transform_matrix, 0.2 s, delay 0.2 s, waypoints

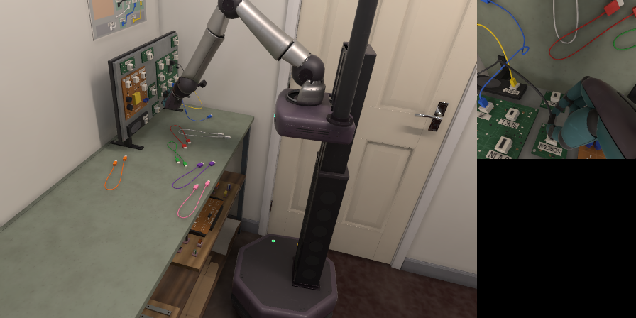R 654 -195 1035, 74 -68 -5, -4 4 -100, 5, tips 13 33 124, 16 60 125, 7 46 62, -10 43 56, -22 42 51. Base. Camera 144 1252 1667, 9 -84 -53, -99 -15 7
matrix: -0.676 -0.041 0.736 0.654 -0.737 0.035 -0.675 -0.195 0.002 -0.999 -0.054 1.035; gripper: 0.005; thumb: 0.013 0.033 0.124; index: 0.016 0.060 0.125; middle: 0.007 0.046 0.062; ring: -0.010 0.043 0.056; little: -0.022 0.042 0.051
base: 0.000 0.000 0.000

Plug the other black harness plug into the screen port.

matrix: -0.686 -0.023 0.727 0.674 -0.727 0.031 -0.686 -0.195 -0.007 -0.999 -0.038 1.038; gripper: 0.000; thumb: 0.015 0.045 0.120; index: 0.018 0.049 0.121; middle: 0.007 0.045 0.063
